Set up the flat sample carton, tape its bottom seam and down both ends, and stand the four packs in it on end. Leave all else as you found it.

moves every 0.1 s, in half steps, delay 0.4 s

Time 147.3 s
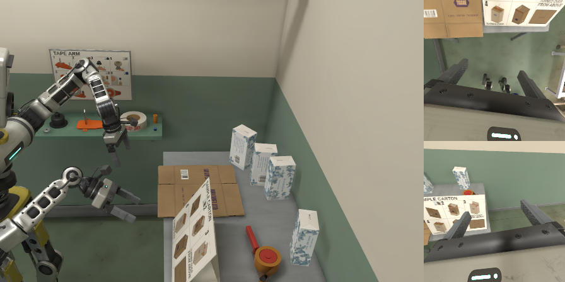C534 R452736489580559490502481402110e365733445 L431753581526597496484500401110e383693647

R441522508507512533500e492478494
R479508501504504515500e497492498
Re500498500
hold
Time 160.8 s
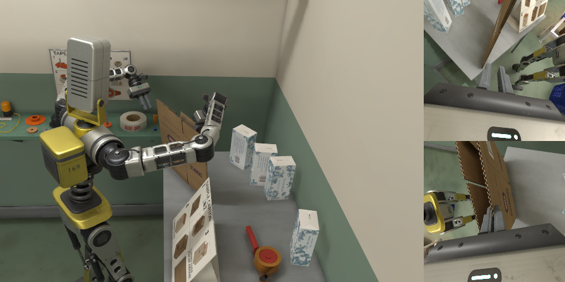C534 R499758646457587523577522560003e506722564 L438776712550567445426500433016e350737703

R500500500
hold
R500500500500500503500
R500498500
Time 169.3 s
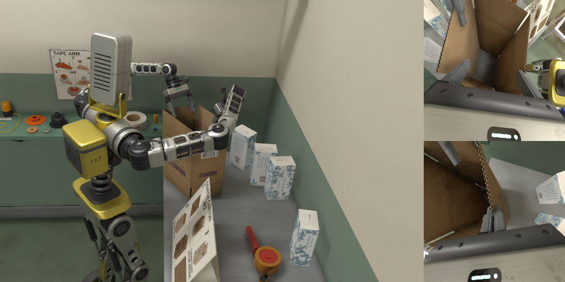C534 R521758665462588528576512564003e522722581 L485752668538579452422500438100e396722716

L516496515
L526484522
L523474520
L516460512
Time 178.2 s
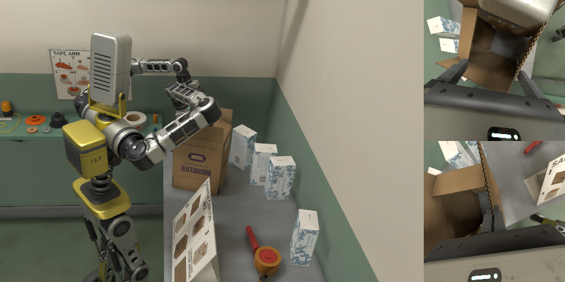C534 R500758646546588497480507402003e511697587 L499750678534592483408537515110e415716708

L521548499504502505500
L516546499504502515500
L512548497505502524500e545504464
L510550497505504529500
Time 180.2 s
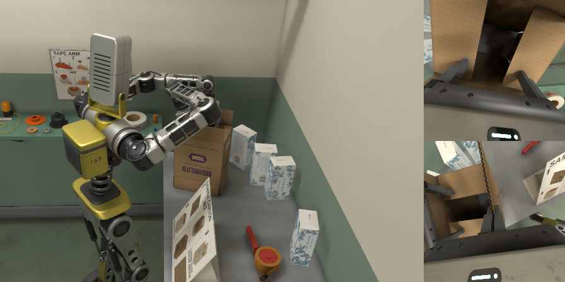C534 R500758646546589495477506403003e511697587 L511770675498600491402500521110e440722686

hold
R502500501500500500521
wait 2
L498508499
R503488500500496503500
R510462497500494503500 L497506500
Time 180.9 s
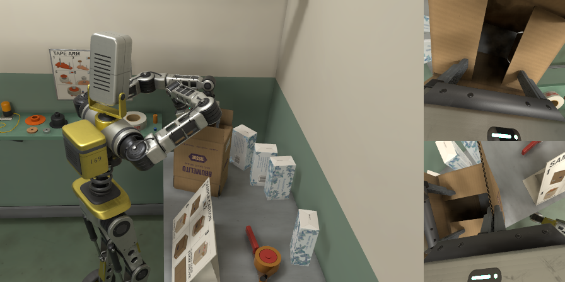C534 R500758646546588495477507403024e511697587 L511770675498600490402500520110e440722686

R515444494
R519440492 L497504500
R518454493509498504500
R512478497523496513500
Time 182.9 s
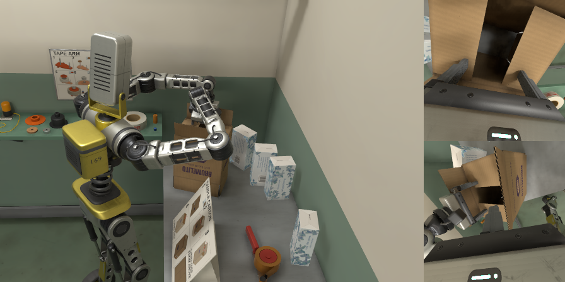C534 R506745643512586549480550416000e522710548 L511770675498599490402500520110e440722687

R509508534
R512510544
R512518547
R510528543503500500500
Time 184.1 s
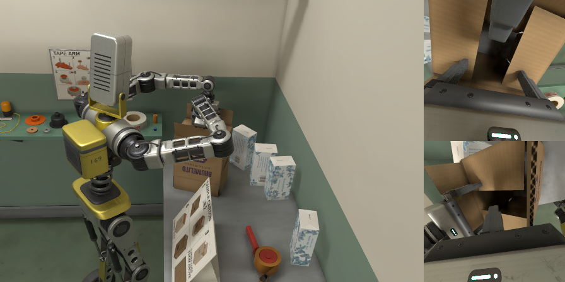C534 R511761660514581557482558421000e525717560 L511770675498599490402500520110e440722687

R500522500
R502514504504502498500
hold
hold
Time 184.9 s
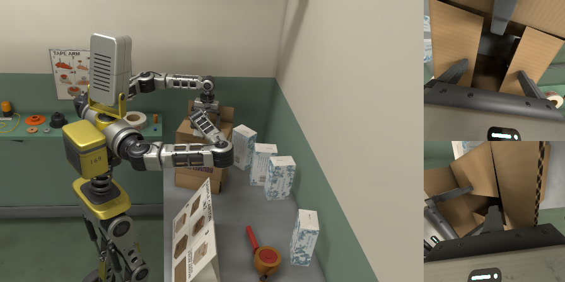C534 R510768657515575564483566427000e526722554 L510770675498600491402500520110e440722687

R497446480e493474477
R495430476500502497500e491464476
R492428474494504495540e490460487
R485444464478512486500e488446516
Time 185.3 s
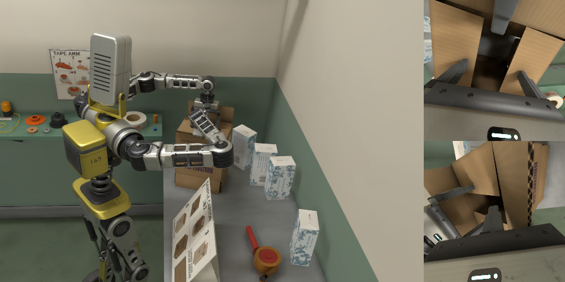C534 R509765656515575565483566427000e525721553 L510770674498599490402500521110e440722687

R477464450461522475500e482426547
R480478450459526471500e478426559
R484488458465522476500e477442553
R493496477480512487500
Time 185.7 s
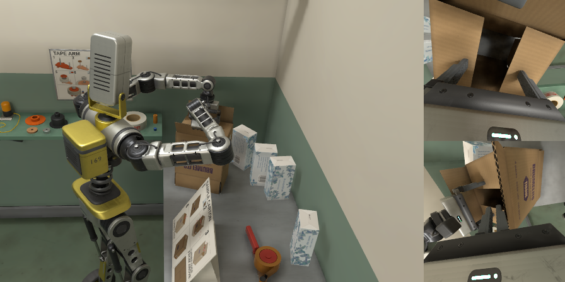C534 R507751649522578559483562424039e523712551 L510770674498599490402500521110e440722687

R498500493
hold
hold
hold
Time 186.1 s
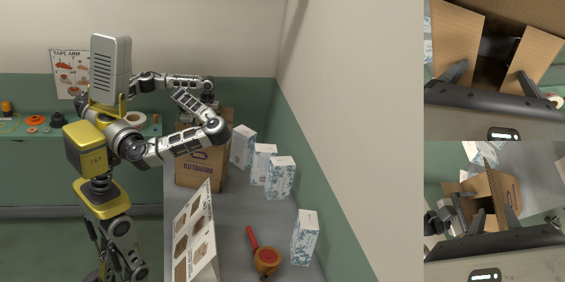C534 R504747641543584535480546413040e519700561 L511770674498599490402500520110e440722686

hold
R500502503
hold
R500502503
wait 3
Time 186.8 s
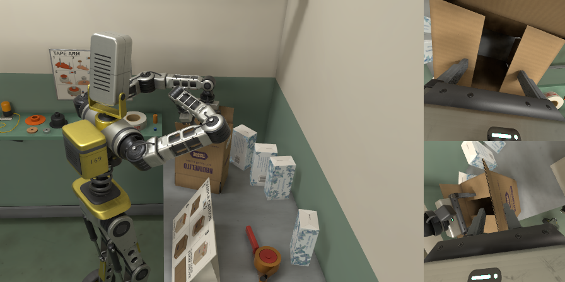C534 R504747641543584534480545413040e519700561 L511770674498599490402500520110e440722687

R501510506497500500500
R503522512494500501500
R505536519494500501500
R506544522492500501500
R505548524490500503500
R506546525492500501500
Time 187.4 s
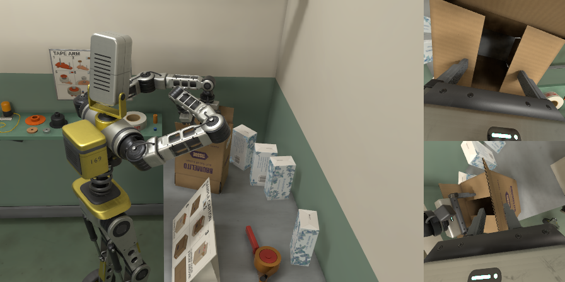C534 R504749642542584533480544413040e519701563 L511770674498599490402500520110e440722687

R505538519494500501500
R504526515496500502460
R502514507
hold
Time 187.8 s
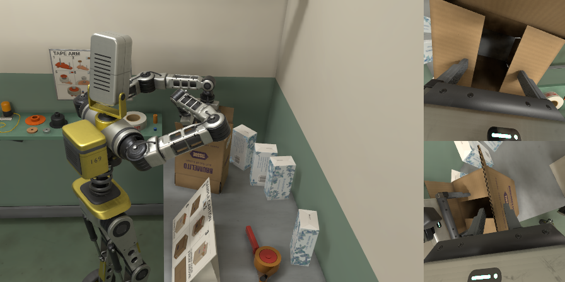C534 R505758646542587527479538410040e520704571 L511770674498599490402500520110e440722687

R500500500
hold
R500498500497500500500
R500498500494500501500
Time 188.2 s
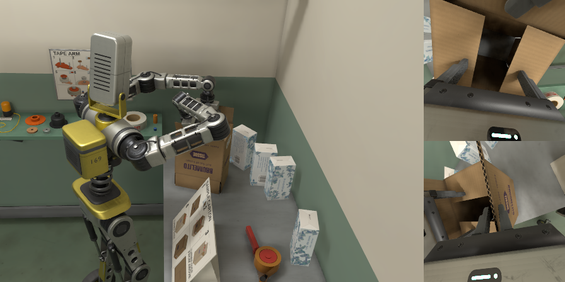C534 R505763649541588525479536409003e520706574 L511770674498599490402500520110e440722687

R498496499490500503500
R498496496488500503500e492488511
R497496490482500504500
R496496485478500506500
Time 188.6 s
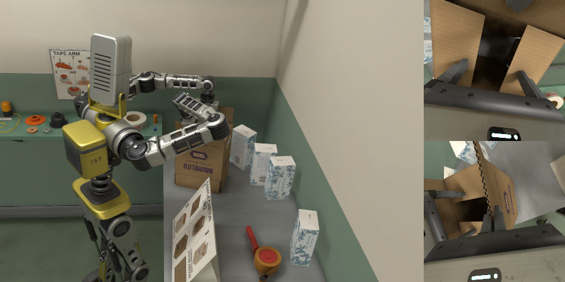C534 R505763649541588524479534409003e520706574 L511770674498599490402500520110e440722687

R495496484475500506500 L500506507
R496498482475500506500
R496498485475500506500
R497500488479500504500
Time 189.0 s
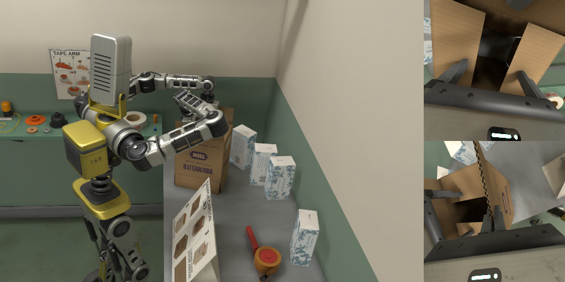C534 R505762648538591514478524405003e518704577 L511770674498599489402500521110e440722687

R496502492485500504500
R499502494490500503527
hold
R500500500
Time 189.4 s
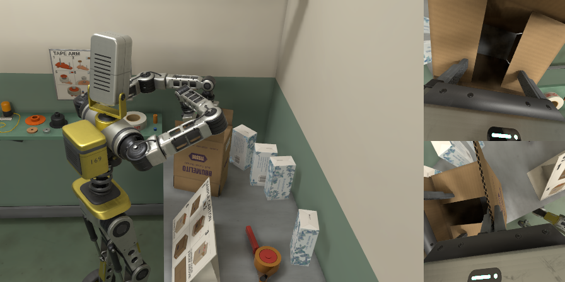C534 R505762645535594500477508403003e517703581 L511770674498599490402500521110e440722687

R500500503497500500500
R500496500
R500476497505500506500
R500450493510500513500
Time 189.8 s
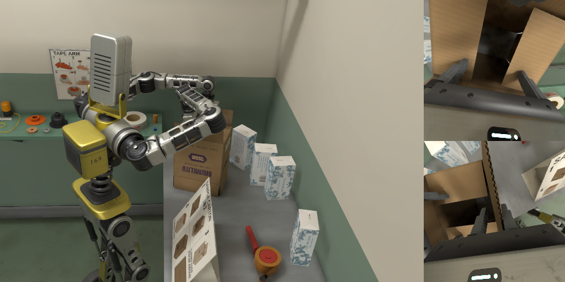C534 R504763644534594496477504403030e517704582 L511770675498599490402500520110e440722687

R501430486517498518500
R502424481525496519470e511488423
R501448473544494518500
R501478466560492513500
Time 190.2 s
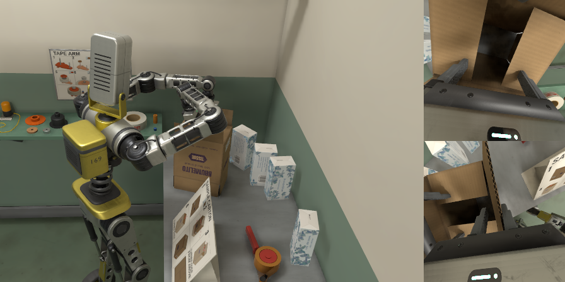C534 R504757644530596499477506403030e517702578 L511770675498599490402500520110e440722687

R501502466560492510500
R501516473548492506500
R500528487528496503500
R500532497
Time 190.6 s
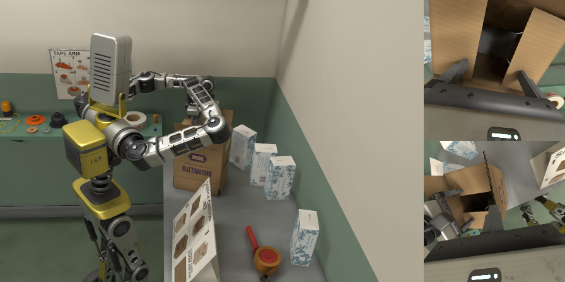C534 R505746638517594530479533408000e521706555 L511770675498599490402500520110e440722687

R499522502
hold
R500502500
hold
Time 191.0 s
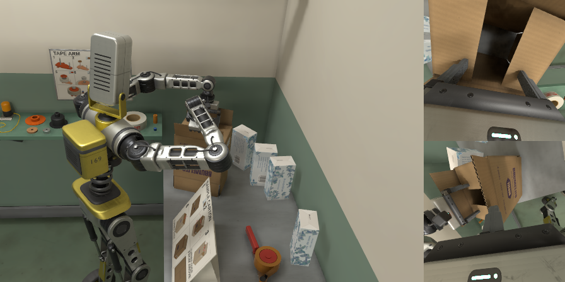C534 R505751634512585552481553418000e522716539 L511770675498599490402500520110e440722687

R502502501
R503510512
R505518524
R505512526
R506502525
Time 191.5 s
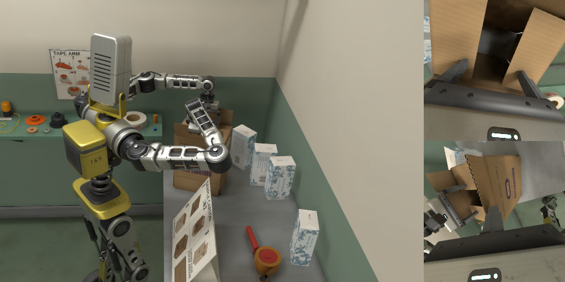C534 R504752634512585552481553417000e522716539 L511770675498599490402500520110e440722687

R508494529
R509494537e504488531
R510498543e503488535
R511504546
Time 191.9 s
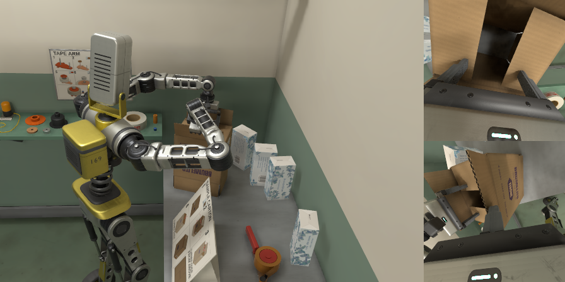C534 R505754639512585551481553417000e523716544 L511770675498599490402500520110e440722687

R512512544
R510518540
R506512525
R503506510
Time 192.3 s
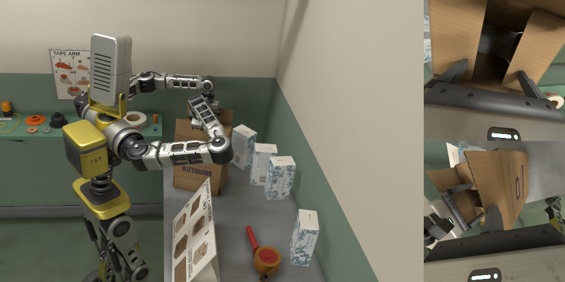C534 R507754648512585551480553417000e524714552 L511770675498600490402500520110e440722687

hold
hold
R505514519503498500500
R512526534508498499500
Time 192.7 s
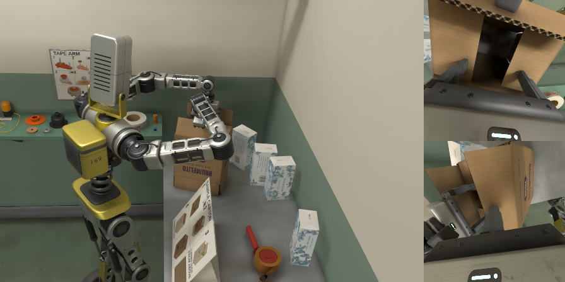C534 R509756653512585551481553417000e524715556 L511770675498600491402500520110e440722687

R511534536512500497500
R508536529515500496500
R505538516515500496500
R504540505512500497500
R501538496508500499500e502516484
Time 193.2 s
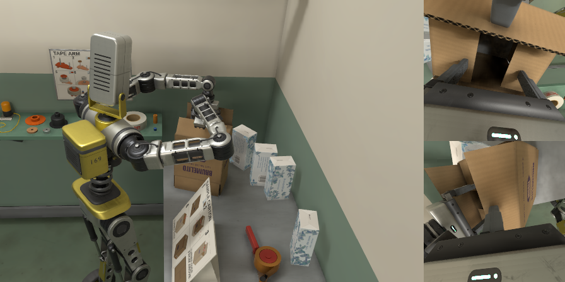C534 R510759657513583555482556419000e525718559 L511770675498600491402500520110e440722687

R499532492506500499500e501512486
R500524490
R499520492
hold
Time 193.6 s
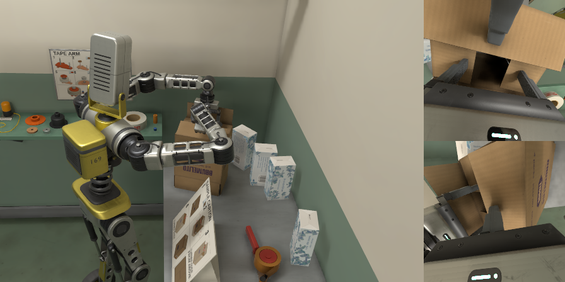C534 R511765661515575564483566426000e526722557 L510770675498599490402500520110e440722687

R499512492
hold
hold
L501478506
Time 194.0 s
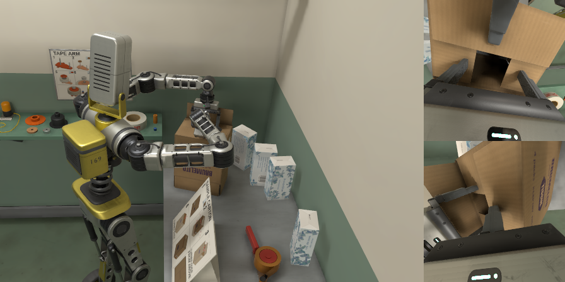C534 R511768660515573566484568429000e526724556 L510770674498599490402500520110e440722687

L501448506
L502410501
R501510496 L500392503500500497460
L496404525501500486460e476448512
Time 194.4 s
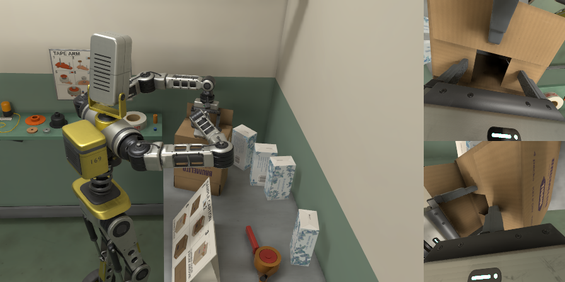C534 R511768660515573566484568429000e526724555 L510770674498599490402500520110e440721686

L491432551502500471460
L485464579500500457460
L484490591500500447460
L485514569500498457464
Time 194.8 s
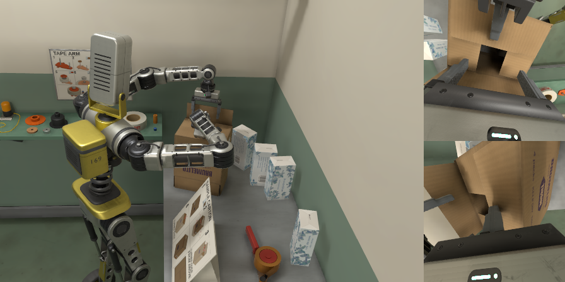C534 R511768660515573566484568428000e526724555 L510751676500599490402502520080e439711685

L489532534499500474500
L497536508500500487500
L500532497
L496520485e495502504
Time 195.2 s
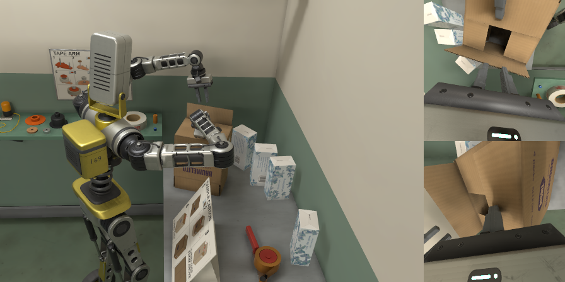C534 R511768660515574566484568428000e526723555 L507744692532594491408533520013e418714705

L497508475e498492499
L494502465
L494504455
L495508451
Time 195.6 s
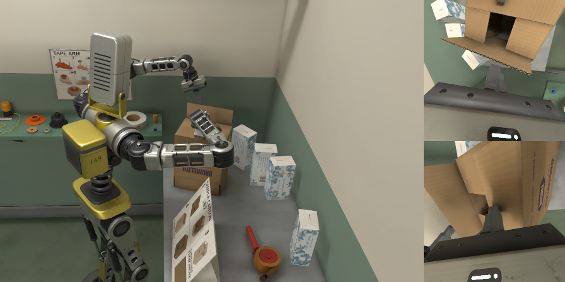C534 R511768660515574566484568428000e526723555 L506751694540591491411541520000e414718709

L494514448
L493522447499502502500
L493528450
L495534454
